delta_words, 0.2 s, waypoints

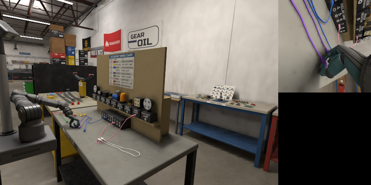R -527 500 1173, 3 91 -41, 100 0 7, 5, tips 14 26 91, 15 50 92, 5 37 63. Base. Camera 1383, 1 15 99, 100 -4 0

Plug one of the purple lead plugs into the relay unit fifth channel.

R up 1 cw 1 close 5t502514493i503487492m500500498 B500500500
